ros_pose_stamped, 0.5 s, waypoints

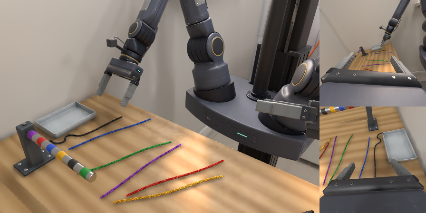R 466 -254 891, 68 8 -73, 5 -100 -6, 110. L 403 201 1029, 29 -95 -7, -87 -23 -44, 110. Camera 882 381 1313, -60 -61 -52, -71 70 0
right_pose: {position: {x: 0.4661, y: -0.2535, z: 0.8909}, orientation: {x: -0.930, y: -0.014, z: -0.365, w: 0.039}}
right_gripper: {position: 0.1100}
left_pose: {position: {x: 0.4031, y: 0.2012, z: 1.0293}, orientation: {x: 0.475, y: -0.557, z: 0.625, w: 0.273}}
left_gripper: {position: 0.1100}

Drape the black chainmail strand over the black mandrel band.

right_pose: {position: {x: 0.4842, y: -0.2478, z: 0.9281}, orientation: {x: -0.911, y: 0.079, z: -0.404, w: -0.034}}
left_pose: {position: {x: 0.4031, y: 0.2014, z: 1.0295}, orientation: {x: 0.474, y: -0.557, z: 0.625, w: 0.273}}
